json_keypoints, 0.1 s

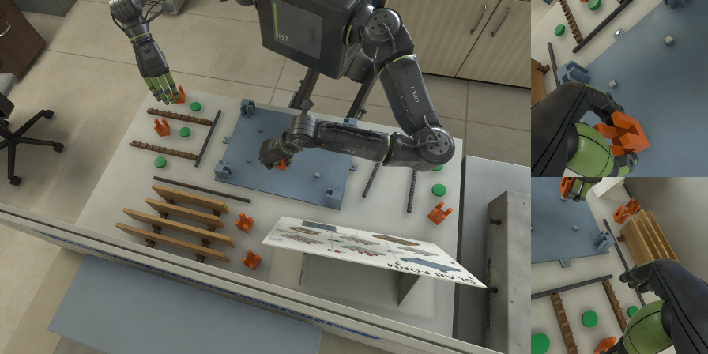R 401 -256 191, -1 0 -100, 50 87 0, 96, tips 15 -12 123, 21 106 124, 4 106 125, -13 107 122, -28 104 102. L 381 127 59, -5 15 -99, -32 93 16, 31, tips 15 -23 124, 24 -69 125, 6 -70 125, -10 -43 56, -22 -42 50. Base. Camera 740 435 916, -31 -33 -89, -59 80 -9
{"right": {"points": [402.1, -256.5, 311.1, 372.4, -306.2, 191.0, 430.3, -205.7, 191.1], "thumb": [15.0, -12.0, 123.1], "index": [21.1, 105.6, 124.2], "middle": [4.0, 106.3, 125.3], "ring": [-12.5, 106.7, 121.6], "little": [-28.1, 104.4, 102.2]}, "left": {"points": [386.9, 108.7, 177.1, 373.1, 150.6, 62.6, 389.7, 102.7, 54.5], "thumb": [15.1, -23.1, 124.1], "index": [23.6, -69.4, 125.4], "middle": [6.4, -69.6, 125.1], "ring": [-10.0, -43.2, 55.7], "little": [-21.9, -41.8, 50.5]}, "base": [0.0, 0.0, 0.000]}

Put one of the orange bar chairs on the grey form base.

{"right": {"points": [401.9, -256.1, 311.1, 372.3, -305.9, 191.1, 430.2, -205.3, 191.2]}, "left": {"points": [386.9, 109.8, 167.5, 375.7, 144.6, 51.7, 387.7, 110.1, 46.1], "thumb": [16.1, -40.1, 120.1], "index": [22.6, -60.5, 123.0], "middle": [5.7, -60.9, 122.1], "ring": [-10.1, -43.4, 55.5], "little": [-21.3, -41.0, 50.9]}}
